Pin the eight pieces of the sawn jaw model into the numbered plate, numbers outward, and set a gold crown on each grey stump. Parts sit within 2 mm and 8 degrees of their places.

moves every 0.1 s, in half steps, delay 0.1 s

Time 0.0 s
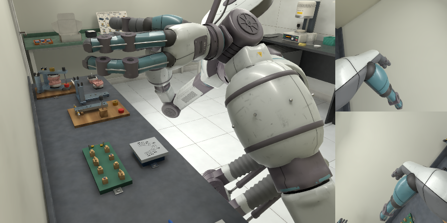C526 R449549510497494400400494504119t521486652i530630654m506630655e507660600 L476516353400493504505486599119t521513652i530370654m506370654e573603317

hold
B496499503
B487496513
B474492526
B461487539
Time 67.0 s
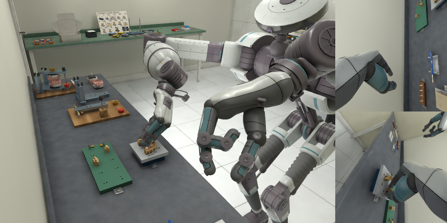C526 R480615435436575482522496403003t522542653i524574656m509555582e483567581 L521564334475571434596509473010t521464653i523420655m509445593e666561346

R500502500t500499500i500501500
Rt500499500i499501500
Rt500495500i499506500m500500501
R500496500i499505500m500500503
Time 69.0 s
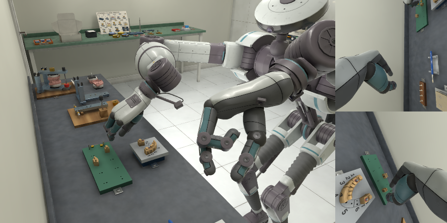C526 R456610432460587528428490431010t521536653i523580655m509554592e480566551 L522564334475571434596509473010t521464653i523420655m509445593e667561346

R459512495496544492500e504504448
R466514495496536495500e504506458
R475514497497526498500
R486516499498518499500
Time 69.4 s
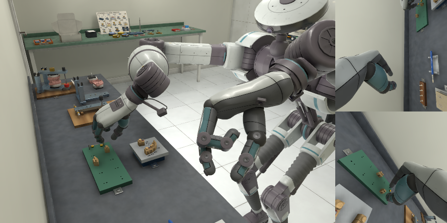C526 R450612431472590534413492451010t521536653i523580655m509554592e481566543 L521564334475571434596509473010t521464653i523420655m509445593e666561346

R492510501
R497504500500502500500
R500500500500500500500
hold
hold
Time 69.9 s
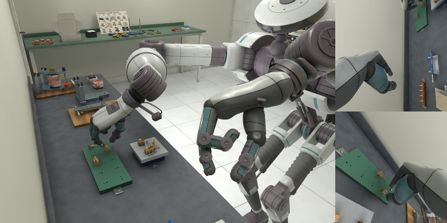C526 R449614432475590535410492456010t521536653i523580655m509554592e481568541 L521564334475571434596509473010t521464653i523420655m509445593e666561346

R500512497
R500524497t500502500i500499500
R501530498
R500526500t500505499i500496499m500500498
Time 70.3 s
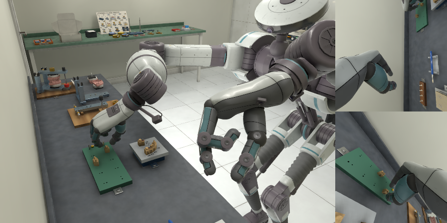C526 R449617431475590535410492456009t521537653i523579655m509554592e481569540 L522564334475571434596509473010t521464653i523420655m509445593e666561346

R500522500t500501500i500498500m500500501
R499516502t500503500m499500500
R500508500t500499501i500502501m500500501
Rt500499500i500500501
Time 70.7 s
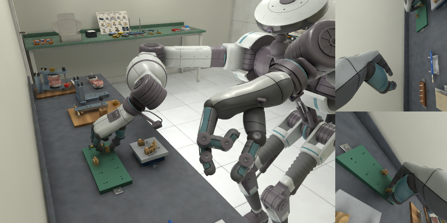C526 R449621431475590535410492456005t522540653i523577655m508554592e481572540 L521564334475571434596509473010t521464653i523420655m509445593e666561346

Rt500501500i500499500
Rt500506500i500495500
Rt500505500i501494500
Rt500505500i501494500
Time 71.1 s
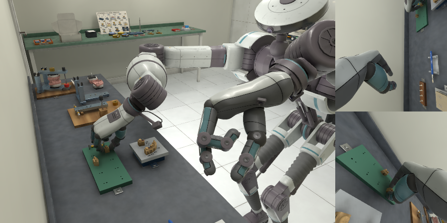C526 R449621431475590535410492456002t521542654i524576655m509554592e481572540 L521564334475571434596509473010t521464653i523420655m509445593e666561346

Rt500503499i500497499
Rt501506498i501495498m500500497
Rm500499496
Rt500508498i501493498
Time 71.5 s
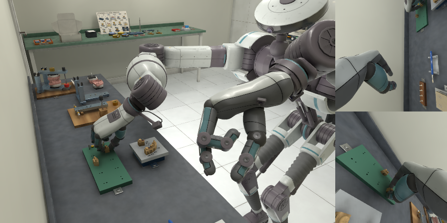C526 R449621431475590535410492456001t522543653i524574655m509554590e481572540 L521564334475571434596509473010t521464653i523420655m509445593e666561346

Rm500500496
hold
Rt501507498m500500496
hold
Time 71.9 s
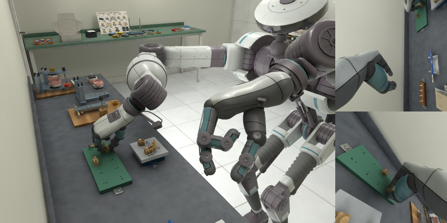C526 R449621431475590535410492456000t521543653i524574655m509554586e481572540 L521564334475571434596509473010t521464653i523420655m509445593e666561346

R500496500m500500497
R500490500e500490500
R500480500m500501498e501482496
R500470500
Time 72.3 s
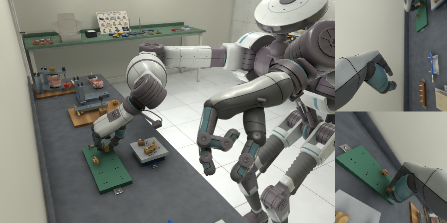C526 R449620431475590535410492456000t521543653i524574655m509554583e481571540 L521564334475571434596509473010t521464653i523420655m509445593e666561346

R504464501500496500500
R513462502500490500500
R526464502500480500500
R540464503500466500500
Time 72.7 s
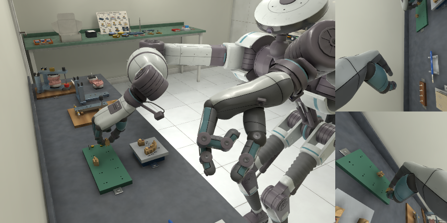C526 R451612431472590533414492450001t521543653i524574655m509555582e481567543 L521564334475571434596509473010t521464653i523420655m509445593e666561346

R554466505500454500500e496484559
R564468508498446499500e496488572
R570474510498440499500e498494580
R574478510498434499500e500500584
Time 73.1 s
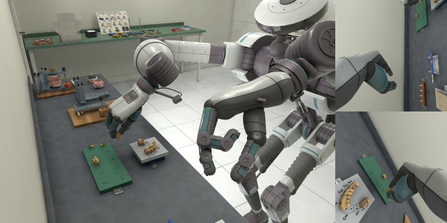C526 R461606432463590523433491427001t521543653i524574655m509555582e480565552 L522564334475571434596509473010t521464653i523420655m509445593e666561346

R576486512498432499500e502506581
R573494509498434499500e504510572
R566506509498440499500
R557518507498448499500
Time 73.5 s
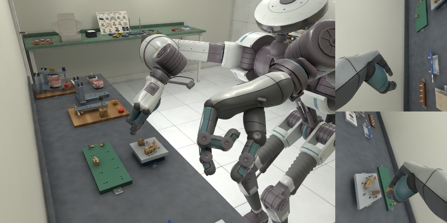C526 R476603433456590504472491404001t521543653i524574655m509555582e481565567 L522564334475571434596509473010t521464653i523420655m509445593e666561346

R544532508500458497500
R531548505500470497500
R519544501500482497500
Rt502507498
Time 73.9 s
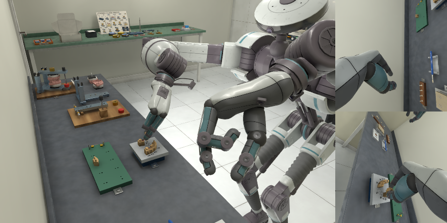C526 R484610434457590492498491400001t521543653i524574655m509555582e481570575 L522564334475571434596509473010t521464653i523420655m509445593e666561346

hold
R500500500
hold
R499502502
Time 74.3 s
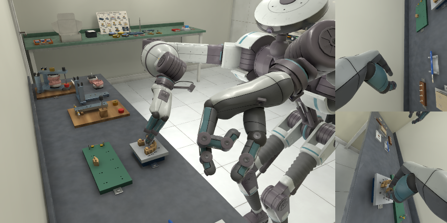C526 R485612434458590492500491400001t522543653i524574655m509555582e481572576 L522564334475571434596509473010t521464653i523420655m509445593e666561346

R495502506498500499500
R491502508
R491502508e502498514
R494502505e501496508
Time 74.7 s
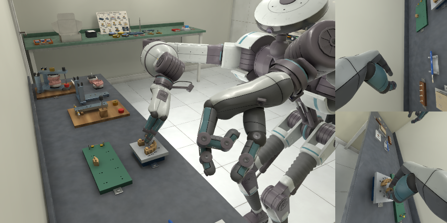C526 R484612435458590491500490401001t522543653i524574655m509555582e482573578 L521564334475571434596509473010t521464653i523420655m509445593e666561346

R498504503499502502500e501498506
R499506502
R500508500500500500500
R500508500
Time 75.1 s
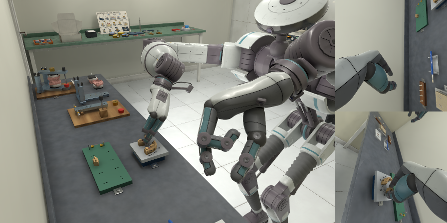C526 R483613435457590491499489401001t522543653i524574655m509555582e482573579 L521564334475571434596509473010t521464653i523420655m509445593e666561346

R500506500
hold
hold
R500504500t501505499i501495499
R500506500t500502500i500498500
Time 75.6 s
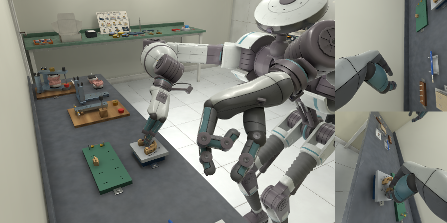C526 R483614435458590491499490401001t522543653i524574655m509555582e482573579 L521564334475571434596509473010t521464653i523420655m509445593e666561346

R500508500t500499500i500500499
Ri500501500
R500504500t500499500
Ri500501500
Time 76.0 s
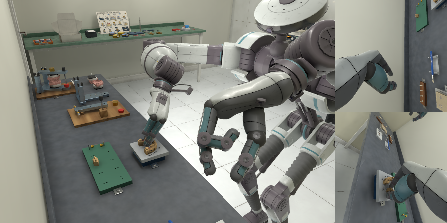C526 R483615435458590491499490401003t522542654i524575655m509555582e482574579 L521564334475571434596509473010t521464653i523420655m509445593e666561346

R500500500t500497500i499503500
R500496500t500493499i499505499m500500503
R500486500t500492499m500501504
R500474500t500496500i500502500m500501505
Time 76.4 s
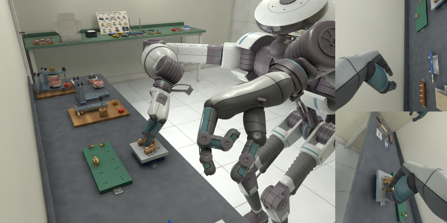C526 R483615435458590491499490401009t521538653i523579655m509555584e482574579 L521564334475571434596509473010t521464653i523420655m509445593e666561346

R495468496500506500500m499501504
R490470493500512500500t500501500i500499500
R479476485498522499500m500500503
R468480479498530499500t500501500e495484456
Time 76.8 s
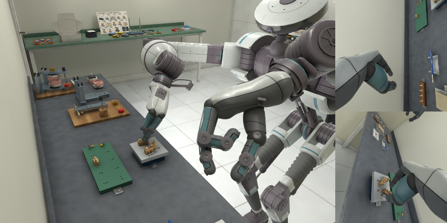C526 R482610435458590493495490401013t521535653i523581655m508556588e482572577 L522564334475571434596509473010t521464653i523420655m509445593e666561346

R457486473500542497500m500500502e494480441
R454490468501550498500m500500502e494478428
R446496465501556498500
R441500462501560498500m500499502
